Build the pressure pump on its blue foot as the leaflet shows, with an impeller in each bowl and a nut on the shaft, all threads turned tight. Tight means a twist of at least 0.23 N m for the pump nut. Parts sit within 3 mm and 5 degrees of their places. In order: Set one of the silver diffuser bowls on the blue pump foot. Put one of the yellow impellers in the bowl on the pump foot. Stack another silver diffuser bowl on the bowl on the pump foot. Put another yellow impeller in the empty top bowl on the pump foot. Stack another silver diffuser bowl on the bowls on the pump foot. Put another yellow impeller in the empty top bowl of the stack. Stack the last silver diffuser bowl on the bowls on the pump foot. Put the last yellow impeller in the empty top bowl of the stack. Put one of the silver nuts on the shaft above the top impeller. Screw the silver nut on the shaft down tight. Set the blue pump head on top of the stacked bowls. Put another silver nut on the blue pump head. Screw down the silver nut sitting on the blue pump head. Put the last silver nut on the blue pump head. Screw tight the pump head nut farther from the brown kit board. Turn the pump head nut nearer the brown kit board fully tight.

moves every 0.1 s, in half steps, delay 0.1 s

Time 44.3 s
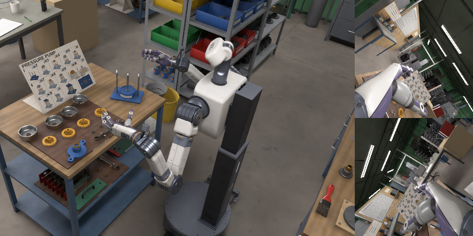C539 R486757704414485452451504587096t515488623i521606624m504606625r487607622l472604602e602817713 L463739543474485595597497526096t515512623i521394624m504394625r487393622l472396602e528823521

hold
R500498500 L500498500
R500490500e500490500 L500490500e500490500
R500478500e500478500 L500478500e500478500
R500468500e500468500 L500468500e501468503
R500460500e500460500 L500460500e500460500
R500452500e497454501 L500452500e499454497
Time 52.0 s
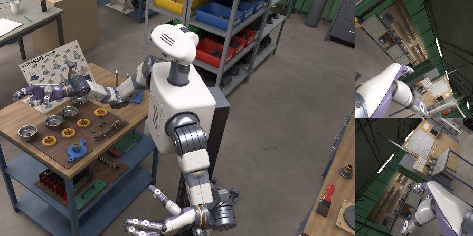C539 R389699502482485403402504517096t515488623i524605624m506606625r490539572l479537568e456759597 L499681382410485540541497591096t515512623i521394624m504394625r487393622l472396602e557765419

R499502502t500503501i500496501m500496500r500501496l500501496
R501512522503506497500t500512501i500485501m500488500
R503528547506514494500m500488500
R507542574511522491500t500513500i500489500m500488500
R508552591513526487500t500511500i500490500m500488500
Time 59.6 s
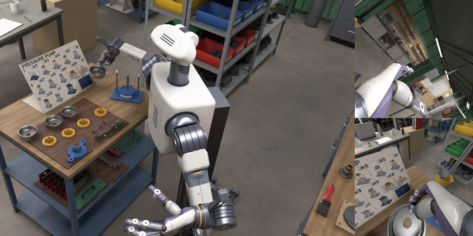C539 R417771687450584477493522597000t514538624i523549624m508553625r490543556l478542551e517736637 L499681382410485540541497591096t515512623i521394624m504394625r487393622l472396602e557765418

R593484556498448499500e525500494
R595498557498450499500
R592508554499452497500t507531484i497489495m497483490
R588514552499454497500
R571524540500466500500
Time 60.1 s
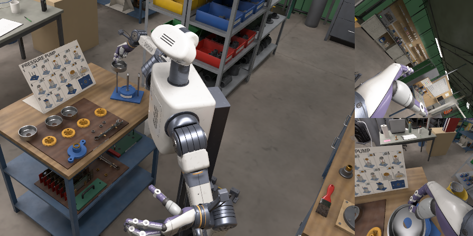C539 R442769700466584457452524584000t514539624i523549625m507553625r490543556l478542551e524733637 L499681382410485540541497591096t515512623i521394624m504394625r487393622l472396602e557765418

R546536526500484500500
R522532511
R508516503
R503502499501500498500
R501498498
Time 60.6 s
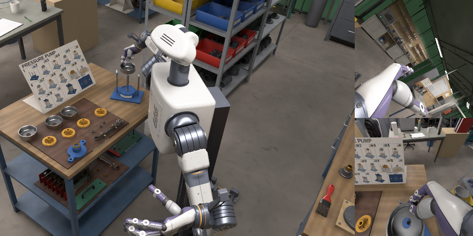C539 R451775705471584453443524578000t515539624i523550625m506553625r490543556l478542551e521732638 L499681382410485540541497591096t515512623i521394624m504394625r487393622l472396602e557765418

hold
R500502500
R503520503498500499500
R504542506496500499500
R503564503
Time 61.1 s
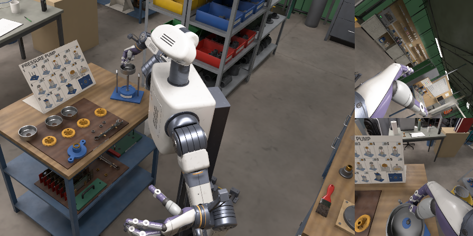C539 R451778705471584453443524578000t515539624i523550625m506553625r490543556l478542551e521733638 L499681382410485540541497591096t515512623i521394624m504394625r487393622l472396602e557765418

R500576500
R500584500
R502582501
R503580499
R501572498
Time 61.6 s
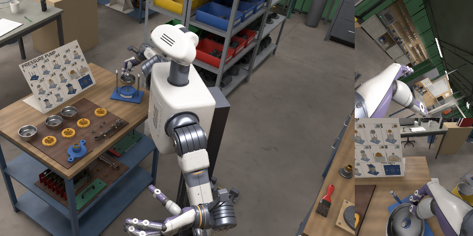C539 R451799706471583452443525578000t515539624i523550625m506553625r490543556l478542551e513738637 L499681382410485540541497591096t515512623i521394624m504394625r487393622l472396602e557765418

R500558500
R500542500
R500520500
hold
hold
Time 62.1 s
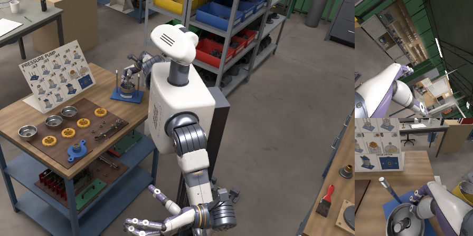C539 R451810706471583452443525578000t515539624i523550625m506553625r490543556l478542551e505741637 L498681382410485540541497591096t515512623i521394624m504394625r487393622l472396602e557765418

hold
hold
R502502501
R502506501499500502500
R500508500
